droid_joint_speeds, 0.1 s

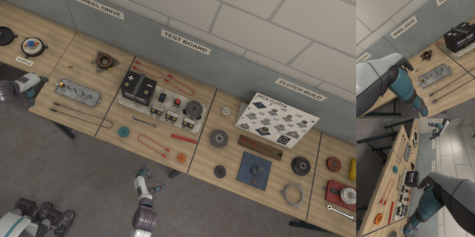R joints 102 118 -72 120 118 -33 -84, 520 -633 304, 67 -36 -65, 50 86 3, 85, tips 21 -14 152, 22 129 153, 8 55 93. L joints 100 29 -48 114 49 -112 59, 711 57 326, 0 0 -100, -100 0 0, 85, tips 22 14 152, 22 -129 153, 9 -54 93. Torso joints 448. Base. Camera 394 -603 1585, 33 -3 -94, 33 -93 15

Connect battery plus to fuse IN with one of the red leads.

[0.16, -0.03, -0.10, 0.01, 0.33, -0.03, -0.48, 0.29, 0.000, 0.000, 0.000, 0.000, 0.000, 0.000, 0.000, 0.000, 0.000, 0.01, 0.00, 0.01, 0.00, 0.01, -0.01, 0.00, 0.29, 0.000, 0.000, 0.000, 0.000, 0.000, 0.000, 0.000, 0.000, 0.000, -0.005, 0.000, 0.000, 0.00]
